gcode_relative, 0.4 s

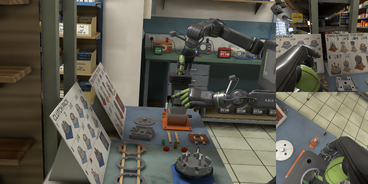R 529 -46 251, 17 36 -92, 7 -93 -35, 25, tips 15 28 124, 21 68 125, 4 68 125, -13 67 122, -28 63 108. L 540 305 214, 47 -63 -62, -86 -16 -48, 67, tips 15 9 124, 15 -103 125, 6 -43 74, -10 -40 66, -21 -39 60. Base. Camera 733 1591 611, 0 -96 -27, -100 -1 5

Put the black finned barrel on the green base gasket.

T1 G91 G1 X0.3 Y-0.2 Z-29.2 A0.0 B0.0 C0.0 S9.6
T2 G91 G1 X0.0 Y0.0 Z0.0 A0.0 B0.0 C0.0 S67.0
